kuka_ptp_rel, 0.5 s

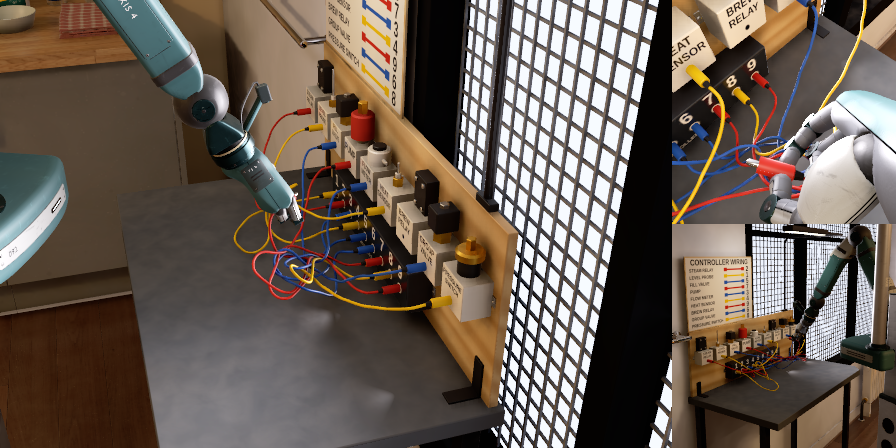R joints -23 18 132 2 82, 476 211 181, 4 66 -75, 65 -58 -48, 0, tips 18 37 105, 19 58 107, 7 45 63. Torso joints 732. Base. Camera 722 -908 808, -12 86 -50, 99 14 0

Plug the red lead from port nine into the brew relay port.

PTP_REL {A1 7.11, A2 11.28, A3 -19.09, A4 15.05, A5 8.42}
GRIP(0.1)
